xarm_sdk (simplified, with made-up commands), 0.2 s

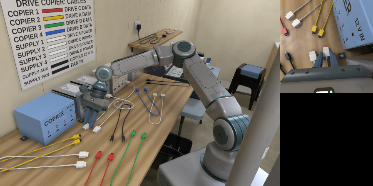R 459 392 15, -22 41 -88, 88 48 0, 22. Base. Camera -248 565 548, 76 -45 -47, -48 -88 6
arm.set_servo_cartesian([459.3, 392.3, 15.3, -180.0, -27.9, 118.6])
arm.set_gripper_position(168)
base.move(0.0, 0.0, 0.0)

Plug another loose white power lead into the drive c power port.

arm.set_servo_cartesian([454.1, 388.8, 30.6, -180.0, -27.9, 115.8])
arm.set_gripper_position(0)
